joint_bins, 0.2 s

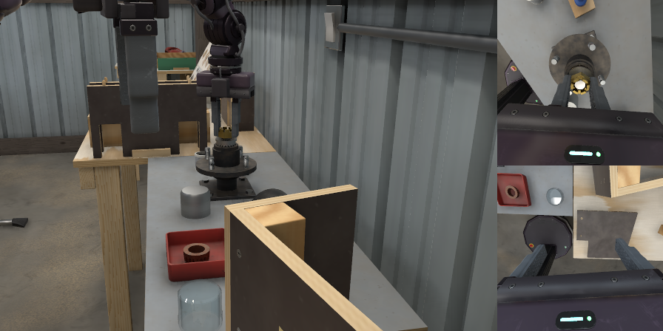R joints -5 135 21 118 -76 45 126, 390 -323 300, 0 0 -100, 14 -99 0, 110. L joints 122 33 -132 91 -66 25 -151, 538 225 135, 0 0 -100, 91 -41 0, 28. Torso joints 702. Base. Camera 414 -759 382, 16 94 -31, 99 -17 1

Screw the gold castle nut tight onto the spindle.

128 128 128 128 128 128 128 255 130 126 124 129 131 130 100 90 128 128 128 128
